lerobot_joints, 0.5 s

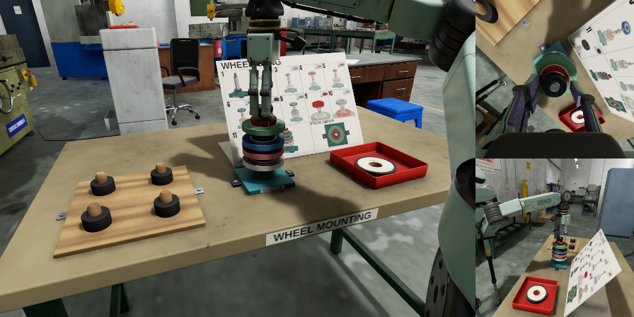R joints 56 120 -82 79 -61 103 164, 749 -97 185, 0 0 -100, 70 -72 0, 56. Torso joints 543. Base. Camera 188 247 359, 81 -40 -42, -45 -89 -3
{"j1.pos": 55.7, "j2.pos": 120.1, "j3.pos": -81.9, "j4.pos": 79.0, "j5.pos": -61.3, "j6.pos": 102.5, "j7.pos": 164.3, "grip.pos": 46, "t1.pos": 543.4, "forward.pos": 0.0, "left.pos": 0.0, "turn_left.pos": 0.0}

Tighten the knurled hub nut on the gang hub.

{"j1.pos": 54.2, "j2.pos": 123.5, "j3.pos": -80.2, "j4.pos": 73.2, "j5.pos": -59.4, "j6.pos": 107.3, "j7.pos": 160.8, "grip.pos": 46, "t1.pos": 543.4, "forward.pos": 0.0, "left.pos": 0.0, "turn_left.pos": 0.0}
